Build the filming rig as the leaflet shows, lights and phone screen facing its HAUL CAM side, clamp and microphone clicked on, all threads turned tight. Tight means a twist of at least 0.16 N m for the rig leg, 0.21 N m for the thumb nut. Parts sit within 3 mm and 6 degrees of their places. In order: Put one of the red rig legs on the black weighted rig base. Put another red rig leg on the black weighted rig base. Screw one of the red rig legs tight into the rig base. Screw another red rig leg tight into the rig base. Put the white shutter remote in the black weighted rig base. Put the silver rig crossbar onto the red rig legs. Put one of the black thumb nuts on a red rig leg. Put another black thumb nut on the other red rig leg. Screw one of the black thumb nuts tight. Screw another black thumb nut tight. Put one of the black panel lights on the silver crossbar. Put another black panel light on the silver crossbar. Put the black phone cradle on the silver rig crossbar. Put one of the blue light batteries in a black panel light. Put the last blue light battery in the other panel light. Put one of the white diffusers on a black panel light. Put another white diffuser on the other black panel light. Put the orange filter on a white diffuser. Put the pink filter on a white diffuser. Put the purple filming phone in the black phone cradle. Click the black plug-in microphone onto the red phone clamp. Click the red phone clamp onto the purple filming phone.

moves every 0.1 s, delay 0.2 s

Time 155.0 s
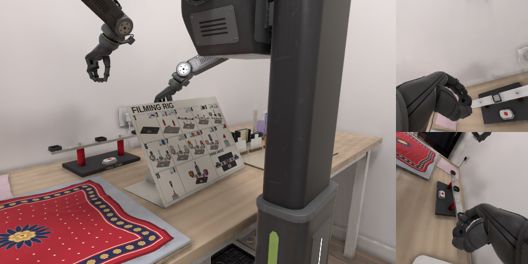C513 R457543531500600500402500479022t513522604i520556605m505557605r492536547l481535542e546467530 L409506483500600500595500469023t512479605i520444606m506443606r492464548l482466544e415432407

B520531503
B517525502
B513519502
B509513502
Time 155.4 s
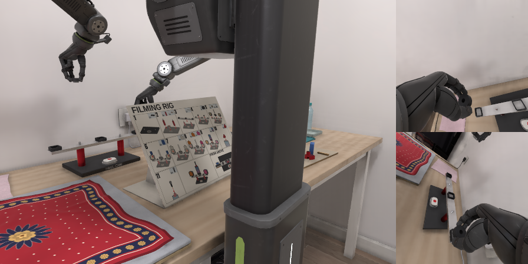C513 R440543526500600500402500478022t513522604i520556605m505557605r492536547l481535542e529467526 L393506478500600500595500470023t512479605i520444606m506443606r492464548l482466544e399432402

B504508501
Lt501493499r500501501l500500501
hold
hold
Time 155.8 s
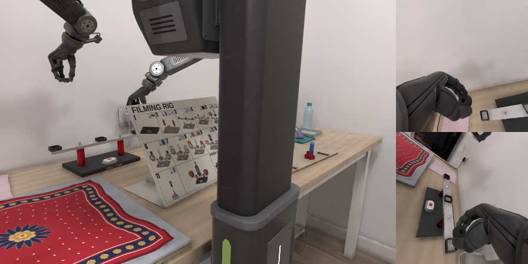C513 R436543525500600500403500478022t513522604i520556605m505557605r492536547l481535542e524467525 L389506476500600500596500471023t512479605i520444606m506443606r492464549l482466544e395432401

hold
hold
hold
hold
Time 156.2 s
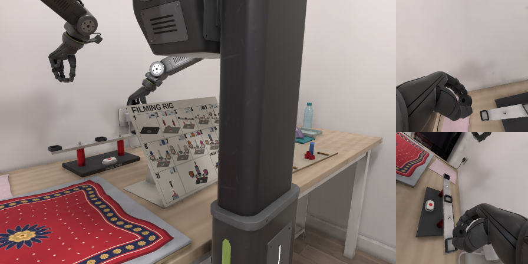C513 R436544525500600500403500478022t513522604i520556605m505557605r492536547l481535542e524467525 L388506477500600500596500471023t513479605i520444606m506443606r492465549l482466545e395433401

hold
hold
R495502496500496500500 L501514501500499500500
R490505493500491500500 L502529503500497500500
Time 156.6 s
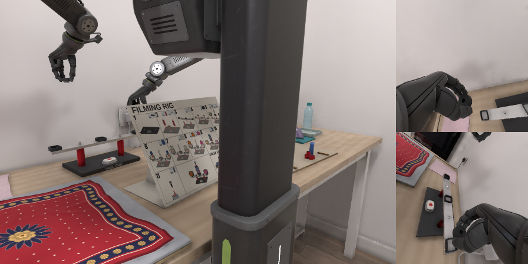C513 R436544525500600500403500478022t513522604i520556605m505557605r492536547l481535542e524467525 L388506477500600500596500471023t513479605i520444606m506443606r492465549l482466545e395432401

R483510490500486500500 L503548506500496500500
R478513488500482500500 L502560508500495500500e506537526
R476515486500480500500 L503567509500494500500t501492498i500503499e509543528
R475515485500479500500 L504569509501494500500t501491498r500499499l500500499e512545529
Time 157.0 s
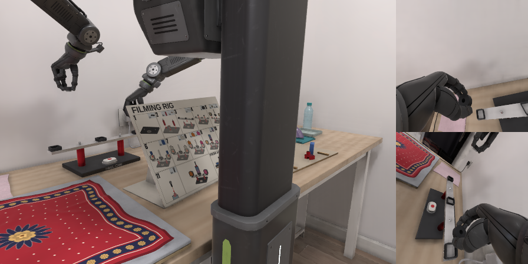C513 R430547523500600500407500462022t513522604i520556605m505557605r492536547l481535542e519471522 L389522479500600499597500475023t513479605i520444606m506443606r492465549l482466545e396441406

R476515484501479500500 L505569509501494500500t501490497i499504498m499505498
R476514485501480500500 L504567508501494501500r500499498l500499499e516559521
R479512487501483500500 L503559507501495501500l500499499
R484510489500487500500 L503547505501496501500i500504499
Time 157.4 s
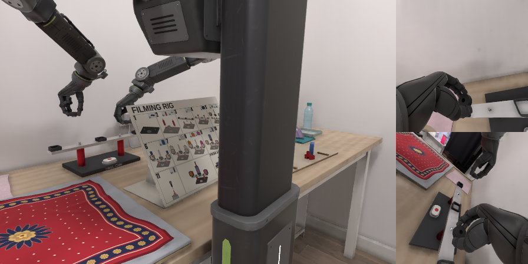C513 R423552519501600500417500444022t513522604i520556605m505557605r492536547l481535542e506479516 L390542482501600499598499481022t513478604i520444605m505443606r492464548l482465544e400456415

R491505492500492501500 L502529502
hold
hold
R500499499 Lt500494499i500503500m500504499
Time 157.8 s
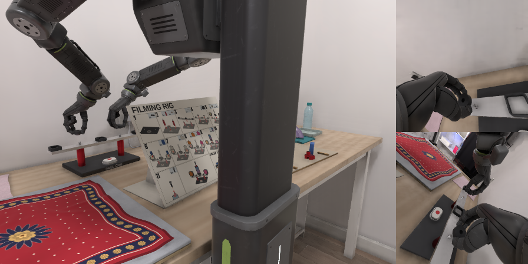C513 R419554516500600500425500434022t513522604i520556605m505557605r492536547l481535542e499482511 L390554484500600500599500485022t513478604i520444605m505443605r492464547l482465543e404467418

Lr499500501
Ll501501501
Li499503499r500501501
R502503498 L502503500500499500500
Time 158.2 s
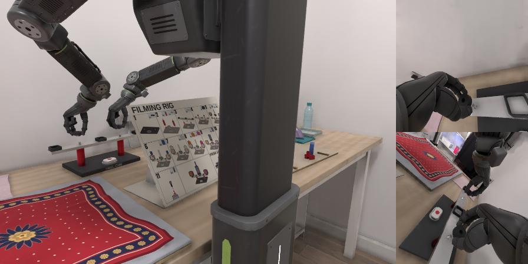C513 R418554516500600500425500434022t513522604i520556605m505557605r492536547l481535542e499482511 L390554484500600500599500485023t513479604i520444605m505443606r491464548l482465543e404467418

R503510498500499499500 L503511500e505516501
R503515498 L503516501e507521501
R503515498 L502516500
R502513498 L501513499
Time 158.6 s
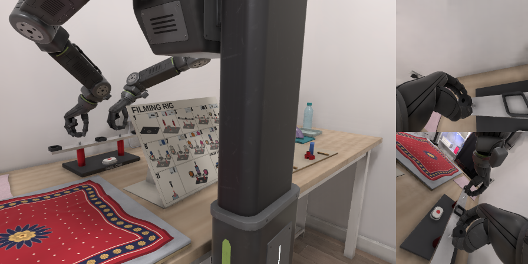C513 R419557516501600500425500434022t513522604i520556605m505557605r492536547l481535542e498483510 L391557484500600500599500485023t513479604i520444605m505443606r492465549l482466544e405471418

R502512498 L501511498500500500500
R501509499t502508498i499496499 L501508498
R501505499 L501506498t499492498
Lt499493498m501502499
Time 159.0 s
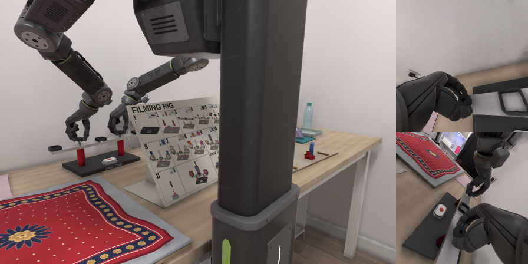C513 R419562516501600500425500434021t513523604i520556605m505558605r492536547l481535542e496486507 L391561484500600500599500486022t512479604i520444605m505444605r492465549l482466544e406474418

Lt500493499
Lt501494499m500503499
Lm500504499
hold
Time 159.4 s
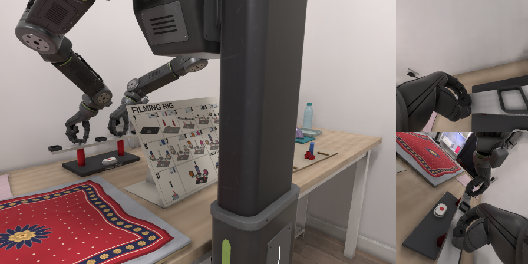C513 R419562516501600500425500433021t513522604i520556605m505557605r492536547l481535542e495486507 L391562484500600500599500486022t511478604i520444605m505443605r492465549l482466544e407475418

L501500500e501514493
Le501526486
Le503536481
Rt500507498m500496499 Lt503493498i499504499m500505498e507540480
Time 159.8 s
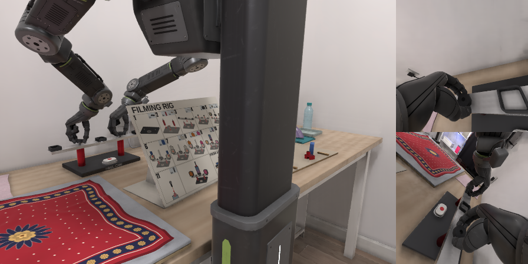C513 R419562516501600500425500433021t513522604i520556605m505557605r492536547l481535542e495486507 L391562484500600500599500485022t510478604i520444605m505443606r492465549l482466544e407478416

Lt503492498e511541481
Lt504491498m500506498r500499499l500499499e515540483
Le519539486
Lr500499499e523538488
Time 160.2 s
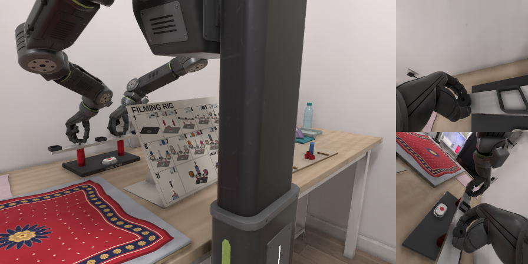C513 R419562516501600500425501434022t513522604i520556605m505557605r492536547l481535542e496486507 L391562484501600500599499485022t511478604i519444605m505443605r492465548l482466544e409491410

Le527536491
Le530534494
R501500500501510500500 L501500499500510500500e521527489
R501500500501531500500e523491519 L500500499500530500500
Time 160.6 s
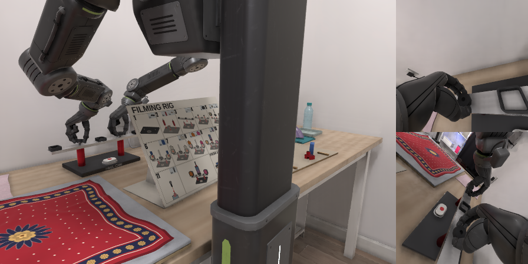C513 R419562516501600500425501434022t513522604i520556605m505557605r492536547l481535542e496486507 L391562484501600500599499485022t511478604i519444605m505443605r492464548l482465543e416502406

R501499500501545500500 L500500499501545501500
R502499499500545501500 L500500499501545501500
R502500499499537502500 L500500500501537500500
R502500499499531502500 L501500500501531500500
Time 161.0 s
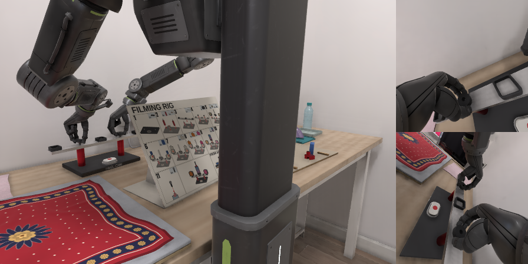C513 R419562516502600501406502467022t513522604i520556605m506557605r492536547l481535542e503481513 L391562484500600499586500449022t513478604i519444605m505444605r492464548l482465543e415506397

R502500499500528501500 L501499500501528500500
R503500498499529500500 L501499500501529500500t501491498m500503499r500500499
R502500498499533500500 L501499500500533499500t500493499i500503500m500502500
R502500499499538500500 L501500500500538499500r500501500
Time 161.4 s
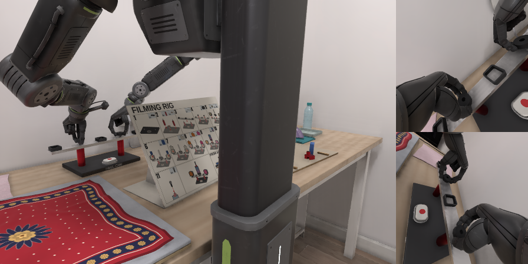C513 R419562516501600501400501500022t513522604i520556605m506558605r492536547l481535542e500472516 L391562484500600500564500423022t513479604i519444605m505444605r492464547l482465543e410504392

R502499500501543501500 L502499500500542499500t501492498m500503499r500501501l500501501
R502499501501549501500e503528490 L501499499501548499500t502490498i500503499
R502499500501555501500 L500499499501553500500t502491498
R501499500501561501500 L499498500501558500500t502490498m500504498
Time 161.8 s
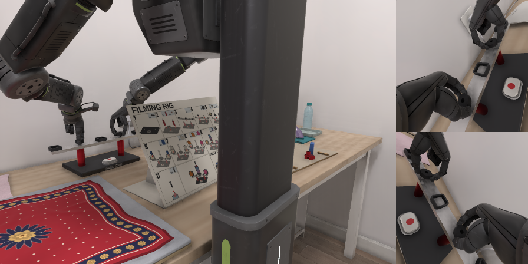C513 R419562516501600500410501544022t512523604i520557605m506559605r492536547l481535542e504480515 L391562484501600499522498403022t512479604i520444605m505444606r492465548l482466544e405498390

R502499500501565500500t501505499e469518473 L500498501501562500500t501491498l500499499
R502499500501554500500t500503500i500498500m500497500 L502497501502552499500t499496499i500502499m500502499
Rt499500500i500501500m500501500 L503497501502533498500t498500500i500501500m500499501l500501500
R503499499501502499500t499500500 L503498500501502499500t497501500i500499500m500498501l500501501
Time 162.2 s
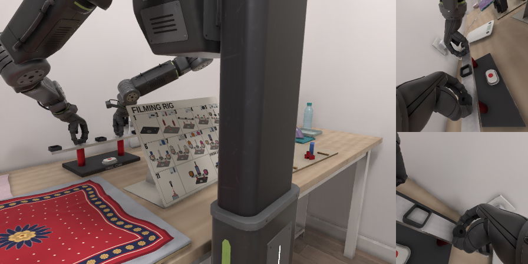C513 R419562516500600500457500590022t513522604i520557605m506558605r492536547l481535542e497486508 L391562484499600499459498409022t515478604i520443605m505444605r492465548l482465543e405494400

R503500499500471499500t499499500i500502500m500502500e513492513 L502498499499471500500t498501500i500498500m500497500
R503500500500449500500t500498500i500502500m500502500 L503500498499450501500t498502500m500497500e490508464
R502499500499438500500t500497500i500503500m500503500 L505499499500439500500t499503500i500497500m500496500e499518465
R502499499499438500500m500502500 L504498500502439500500i500497500m500496500r500500502l501500501e510524476
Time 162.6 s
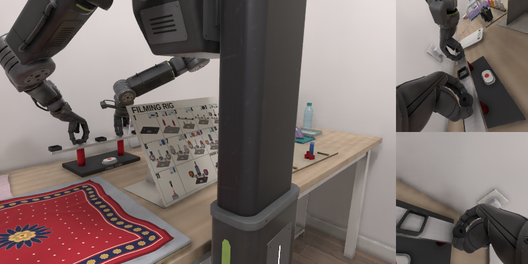C513 R419562516501600500444500583026t512521604i521559605m506560605r492536547l481535542e499484510 L390562484500600498474498404027t513481605i520441605m505441605r492465548l481466544e404494396

R502498499499444500500t500498500i500502500r500499501l500500501 L502497501502444500500l501501503
R502498499499451501500t500498500r500498505l501498504e496471509 L500497501502450501500r500503503
R502498499499456501500i499501500r500499504l500499503e483468503 L500499500501456501500r500502503
R500497501499464501500l501499505e482475499 L500499499501462502500r500501503l500500501
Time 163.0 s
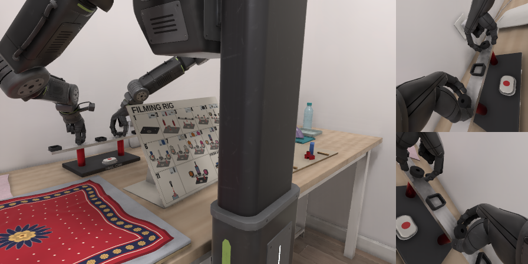C513 R419563515502600500405502531031t512518604i521562605m506562605r492535548l482534544e503477516 L392562484502600499537498407033t512483605i520438605m505438605r492466551l482467546e408501390

R499496503500470502500t500499500r500500502 L499499498500468502500l500500501
R498496501500474502500m500499500l500499502 L500499498500472501500r500500502l500500501
R500497499500475501500r500500502l500500501 L501500499499474501500l500500501
R501498498499475501500l500500501 L501500499499475501500l500500501
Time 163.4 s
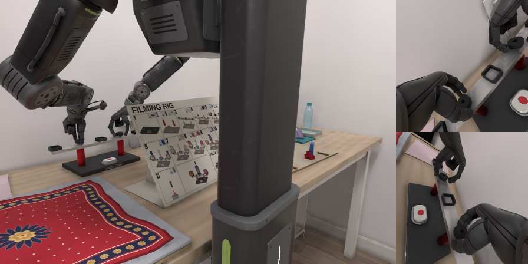C513 R419562516501600500400501493032t512517604i520562605m506562605r492535552l482533548e500473516 L391562484501600500570500428033t512483605i520438605m505437605r492467554l482467548e413506392

R502499499500468500500t500504500i500495500m500495500r500499503 L501500499499468501500t500494500i500505500m500505500r500499501l500500502
R502500500500455500500l500500501 L501500499499456500500
R501500499499452501500t500504500i500494500m500495500 L501500499499453500500t500495500i500505500m500505500
R501500497498465501500t500504501i500499500m500499500 L501500499499466501500t501500500i500505500m500506500
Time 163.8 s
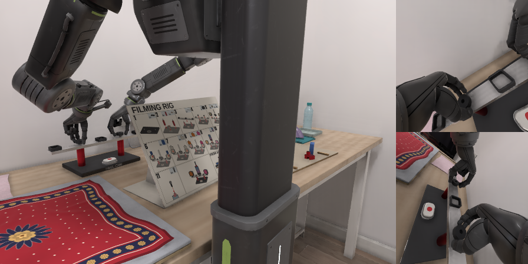C513 R419562517502600501412502452026t512520604i520559606m506559606r492534555l482533550e502483512 L391562484501600500593499464025t512480605i520443605m505441606r492466555l482467550e419509398

R502499497499491501500t500501500 L501499499499491501500t502495499i499501500m500502499
R502499498501523500500t500504499i500497499m500497499 L501499499500523501500t503490497i499502499m500503498r500500498l501500498
R501498498502542500500t501507498i500495499m500495499r500500498l500500498 L501499498500542500500t501490498i499501499
R501498497501545501500t501507498i499494499m499495498l501500498e521476523 L501498498500545500500t500493499r500500497l501500498e475496469
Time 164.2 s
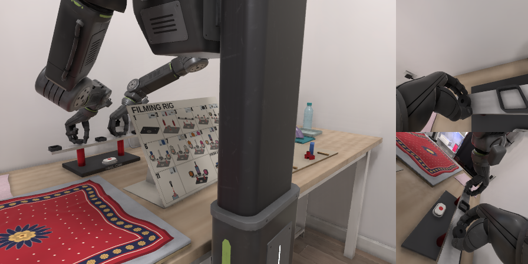C513 R419562516501600500419501442024t512521605i520558606m506558606r492534555l482533550e498486509 L391562485501600500597499476023t513479604i520444605m505442605r492466555l482467550e422509403

R501498497500538502500t502507498m499494498r500500497 L500498498500538500500l500500498
R501499498499532502500l501500498 L500498499501532500500t499492498i500503499r500500498l500500498
R502499499499529501500i500496499m500496499r500500498 L500499499501529500500m500504499r500500498l500500498
R503499498499529500500r500500498l500500498e492482502 L500499499501530500500t498491498r499500498l500500498
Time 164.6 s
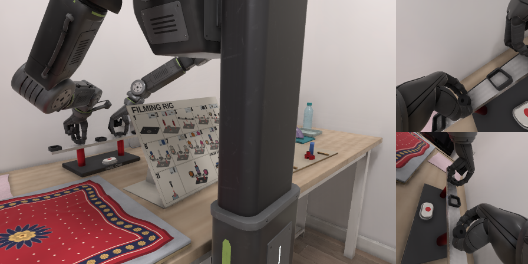C513 R419563516501600501401501484022t512521604i520556605m505557605r492533552l483533548e503477515 L391562484500600499576499435023t513479605i520444605m505443605r492466552l482467547e415508394

R503499497499533500500r500500498l500500498 L499499499500534500500i500502500r499500498
R502499498500538500500 L499498499500539500500r500500498l500499498
R501498500501543501500t501505499i499496499m500494498r500500498l500500498 L500498499500543499500r500499498
R501498501501551501500m500492497e502528490 L500499499500550499500
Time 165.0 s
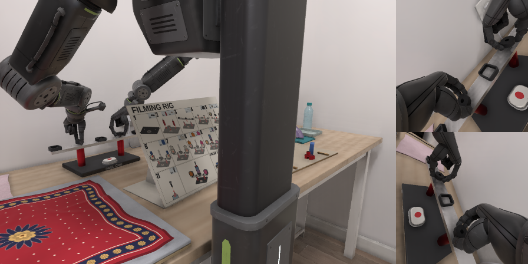C513 R419562515502600499402502519021t512524603i520556605m505559606r492533550l482533545e503475516 L392562484500600499547499412022t513479605i520445605m505443605r492466549l482467544e410504390

R501498501501559501500r499501498l500501499 L499499499500557499500r500499499l500499499
R501499501501566501500t500504499l500501499 L498499499501564500500r500499499
R502498500501567500500m500494498e469521471 L498498500502565499500t499493498i500501500m500503499
R503498500501551500500t500502500i500499500m500498500r501500500 L499497501503550499500t499497500i500501500m500501500
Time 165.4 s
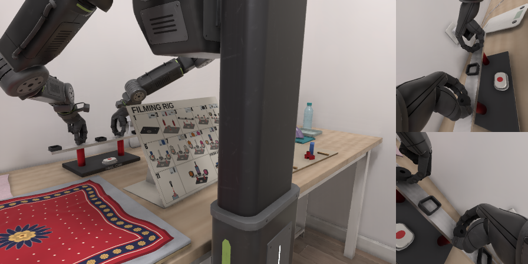C513 R419562516501600499431501572021t514523604i520556605m506558605r492534548l482534544e502484512 L392562484500600497488497401022t513479605i520444605m505443605r492465548l482465543e405497393

R503498499501527499500t499500500i500501500m500501500r501499501l500499501 L501497501503527498500t499501500i500501500m500499500r500501501l500501501
R503499500501492499500t500499500i500502500m500502500 L501498501501492500500t499502500i499500500
R503499499501462499500t500499500i500502500m500502500e518490517 L502498499500462500500t499502500i499499500m500497500
R503499499500443500500t500498500i500502500m500503500 L503499499500443500500t499502500i500498500m500497500e494513462
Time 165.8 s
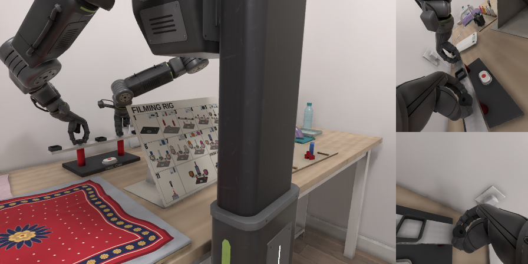C513 R419562516500600499464501593024t514522604i521558606m506559606r492533549l482533544e496487507 L391562484500600499452499412025t513481605i520443605m505442605r492466548l482466544e407495402

R502499499500436500500t499497500i500503500m500503500 L504499499501437500500t500503500i500496500m500496500
R502499499499439500500 L503498500502440500500m500498500
R502499499499445500500i500503500r500500502l500500501e503474513 L502497501502446501500m500499500r500500502l500500501
R502499499498451501500t500498500l501499502 L501497501502452501500r500502502l500500503
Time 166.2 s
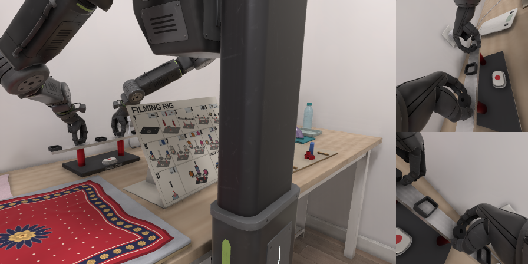C513 R419562516502600500415501552030t513519604i520561606m506563606r492533549l482533544e504481514 L391562484501600498515497401032t513483605i520439605m505438605r492466548l481466544e406499390

R501498500499458501500i499501500m499499500r499500502l500500504e485473503 L500498501501457501500i500499500r500500505
R500497502500465502500r499501504l500500503e491488500 L499499500501463501500r500500504l501502503
R499497502500470502500l500500502 L500499499500467501500r500500502l501501503
R499497500500471501500l500500501 L501500498500470501500r500500502
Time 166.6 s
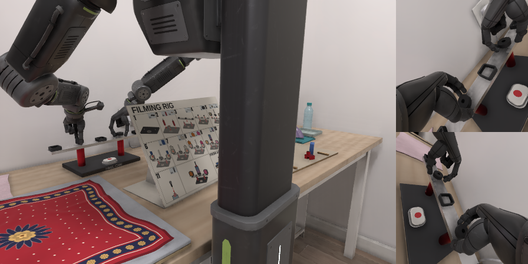C513 R419563516502600500400502503032t513517604i520563606m505562606r492533552l482533548e501473516 L391562485501600500561499421033t513484605i520438605m505438605r492466553l482467547e412505391

R501497498499471501500i500498500m500498500r500500502l500500502e510536491 L501499499499471501500t500498500i500502500m500501500r500500502l500500502
R502498499499462500500t500504501i500494500m500494500 L501500499499463501500t500494500i500506500m500505500
R502499500499451500500 L501500499499451500500
R501500499499453501500t499504500i500494499m500494499 L501500499499454500500t500495500i500506500m500505500
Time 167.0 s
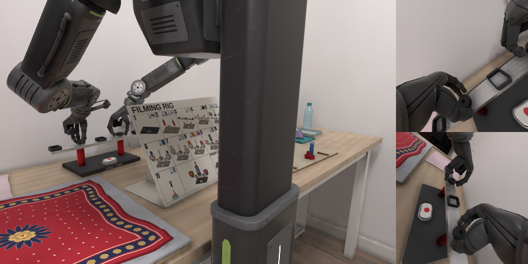C513 R419562516502600501405502470029t513518604i520560606m505560606r492534555l482533550e504482514 L391562485501600500584500447029t513482605i520440606m505440605r492467555l482468550e417508396

R502500497499468502500t499506499i500499499m500499499 L501500499499469500500t501498500i500502500
R502500497500498501500t500504499i500497499m500497499 L501500498499498501500t501494498i500502499m500502499
R502499498501529500500t501509498i500496499m500496498r500500498l501500498 L502499498499528501500t501489497i499503498m500503498r500500498l501500498
R502499498501546500500t501506499m500496499e529483526 L502499498500545501500i499503499
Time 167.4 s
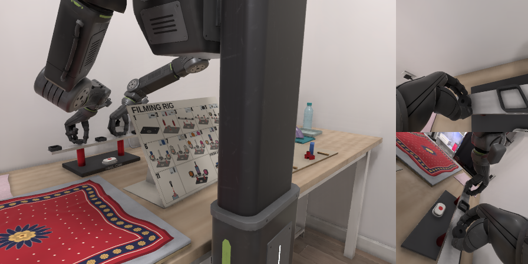C513 R419562516501600500423500436023t513521605i520558605m505557605r492534555l482533550e497487507 L391562485501600500598499482023t512480605i520445605m506443605r492467555l482468550e423509404

R501498498501547501500t501506499m500495499r500500497l501500498 L501499498500547500500t500491498i499504499m500505498r500500497l501500498
R501498497500542502500t501507498i499495499m500494498l500500498 L500499498500542500500l501500498
R502499497499537501500t501508498r500500498l500500498e500477509 L500499498500538499500t499492498r500500498
R503499497499537501500t501509498r500500498l500500498 L500499499500539499500r500500498l500500498
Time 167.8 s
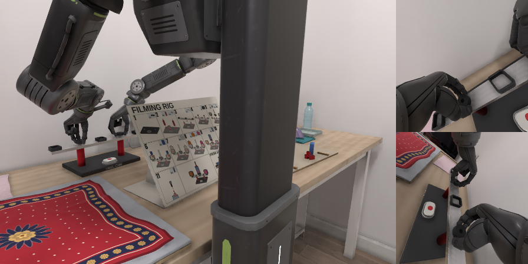C513 R419562516502600501402502481022t513522604i520557605m505557605r492534552l482533548e504480515 L391562484500600499579500438021t513478604i520445605m506443605r492467552l483468548e417509395

R502499497499541501500r500500498l501501498 L500499499501543499500
R501499498500546501500t502508498r500500498 L500499499501547500500t498491498m500504499r500500498l500500498
R501499499501554501500r500500498l500500498 L500499498501553499500
R501499500501560501500 L499499498500558499500r500499498l500499498
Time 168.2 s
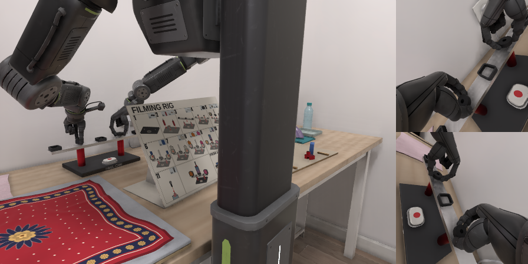C513 R419562516502600499403502525021t512524604i520557605m505558605r492534550l483534545e506480515 L392562484500600499542499409021t513479604i519446605m506444604r492467550l483467545e410504390

R501499500502566501500e480524477 L498499498500563499500
R501499500502568501500t501506499r500501499l500501499 L497498500501567500500
R501498499502556500500t500503499i499498499m500497499e467511475 L499497501503556499500t499496499i500501500m500502500
R501498499501535500500t499501500i500501500m500501500r500500501l500500501 Lt498500500i500501500m499500500r500501501l500501501
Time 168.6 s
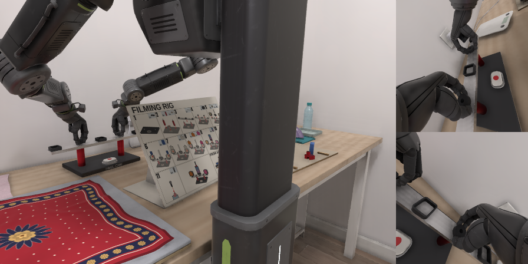C513 R419562516500600499442501581022t514523604i520557605m505557605r492534549l482534544e502489509 L391562484500600497475497403021t514478604i520445605m506443605r492466548l482467544e406497396

Rt499500500m500502500r500499501l500499501 Lt497501500i499500500m500499500
R502499499t499499500i500502500m500502500 L501498500501505499500t497501500i499499500m500498500
Rt500498500i500502500m500503500 Lt497502500i500498500m500497500
Rt500497500i500503500m500504500 Lt498503500i500497500m500496500
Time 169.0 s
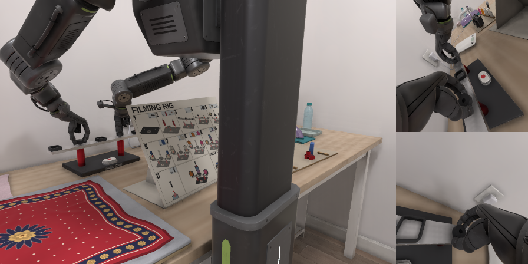C513 R419562516500600500469500595025t513521604i520559605m505559606r492533549l482533544e497490505 L391562484500600500448500415025t514481605i519444605m506443605r492467549l482468544e408495403

Rm500502500
Rt500498500r500500501l500500501 Lt499501499m500499500
Rt500498500r500500503l501499502 Li500498500r500500501l500500501
Rl501500504 Li500498500m500499500r500500502
L502499499i500498500r499499504l500499503
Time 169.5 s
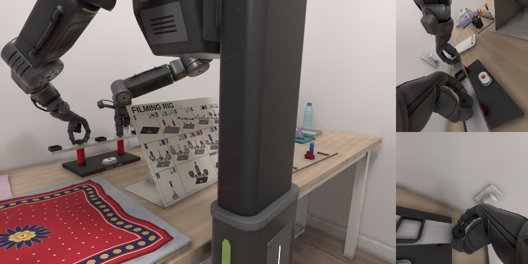C513 R419562516500600500469500595031t513518604i520562605m505562606r492533550l482533545e497490505 L391562484501600500447500415031t512484604i519441605m506439605r492467550l482468545e408495403

Rt500499500r500500502 Lt501500500l500500503
Rl500500502 Li500499500r500499503
Rr500500502 Lr500500502
Ll501500501
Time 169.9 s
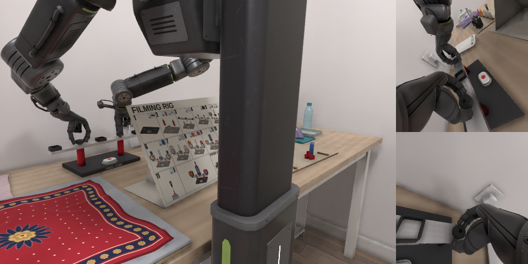C513 R419562516500600500469500595032t513517604i520562605m505562606r492533553l482533548e497490505 L391562484501600500447500415033t512484604i519439605m506438605r491466553l482467548e408495403

Lr500500501l501500501
Rr500501501 Ll500500501
R501499499500495500500 L501499499500495501500l500500501
R501499499500476500500 L500499499499476501500
R501499500500455500500 L501499498499455501500
R501499500500440500500e527482525 L503499498500441500500e496515461
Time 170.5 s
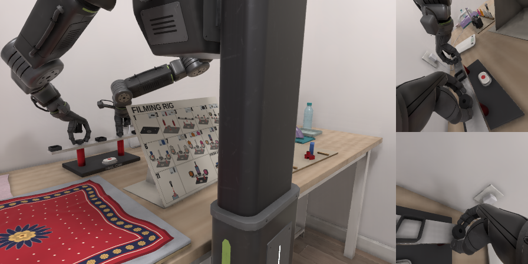C513 R419562516500600500466500594032t513517604i520562605m505562606r492534555l482533550e498490506 L391562484500600499450500414033t513484604i519438605m506438605r492466555l482468550e407495401

R502499499500436500500 L505498499502436500500
R502499499499439500500 L504498501503440500500
R502499499498444501500 L502497501502445501500
R502498500498450501500 L500498501502450501500
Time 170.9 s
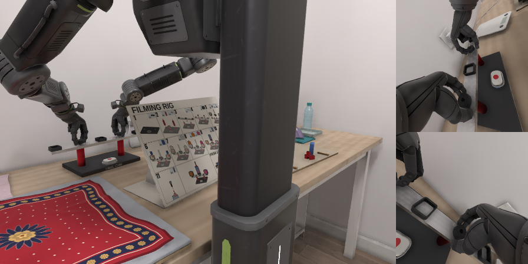C513 R419563516502600500417501556032t513517604i520562605m505562606r492534555l482533550e506484514 L392562484501600497510497401033t513484604i519438605m506438605r492466555l482468550e407501390

R501497502499457502500 L500498500501456501500
R500497503500463502500 L500499500501461501500
R498496501501466502500 L500499499500464501500
R499497499500466501500t500502500i500498500m500497500e503530489 L501500499499464501500t500499500i500502500m500502500
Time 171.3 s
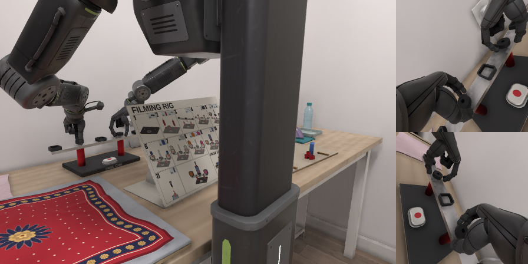C513 R420563516502600499400502503033t513517604i520562605m505563606r492534555l482533550e503476516 L392562484501600500561499421033t513484604i519438605m506438605r492466555l482468550e414507391

R501498499500457500500t500505500i500495500m500494500 L501499499499457501500t500493500i500505500m500504500
R502499499499448500500 L501500499499448501500t500491500m500504500
R501499498498455501500t500504500i500495500m500494500 L502499499499456501500t500497500i500505500m500504500e533505536
R499499497498472502500t500504500i499500500m500499499 L502500496t500503500i500504500m500504500e532508524
